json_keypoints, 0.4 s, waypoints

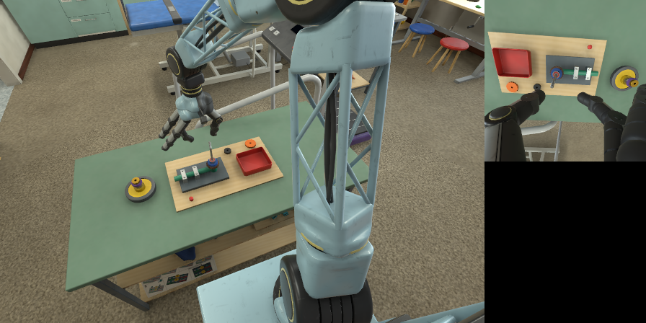R 645 107 1039, 1 1 -100, -4 100 1, 60, tips 0 -50 176, 30 125 157, 0 33 178, -30 125 157. Base. Head -20 50. Camera 11 176 1629, 60 -22 -77, -34 -94 0
{"arm": {"points": [644.0, 105.5, 1159.3, 646.8, 66.8, 1038.9, 643.8, 146.5, 1039.7], "thumb": [0.0, -49.9, 175.9], "index": [30.3, 124.7, 157.0], "middle": [0.0, 33.1, 177.9], "ring": [-30.3, 124.6, 157.0]}, "base": [0.0, 0.0, 0.000], "head": [-0.349, 0.874]}

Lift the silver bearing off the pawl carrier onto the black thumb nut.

{"arm": {"points": [643.2, 76.0, 1080.0, 635.9, 45.5, 959.7, 652.1, 108.4, 960.3], "thumb": [0.0, -39.3, 176.0], "index": [30.3, 125.2, 156.5], "middle": [0.0, 30.3, 177.9], "ring": [-30.3, 124.7, 157.5]}, "base": [0.1, 0.0, 0.000], "head": [-0.348, 0.874]}
